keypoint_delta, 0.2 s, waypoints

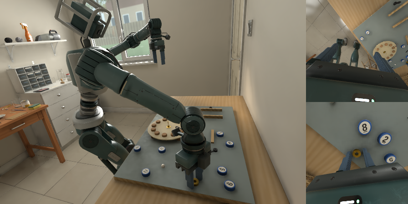R 77 423 385, -1 100 -1, 76 1 65, 34. L 21 128 1013, 0 100 0, 36 0 -93, 110. Base. Camera 453, -5 36 93, 99 13 0

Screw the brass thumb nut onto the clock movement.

R499500501526500522475500477 B500500500
